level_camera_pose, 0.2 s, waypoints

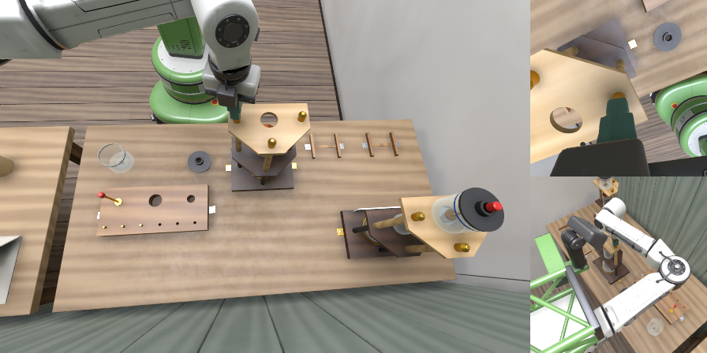R -34 457 300, 1 100 -1, -98 2 20, 0. Base. Camera 1541, 6 95 31, 100 -7 0
R491614325501600499402502520000 B500500500

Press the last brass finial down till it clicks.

R491620325500600500402500520000
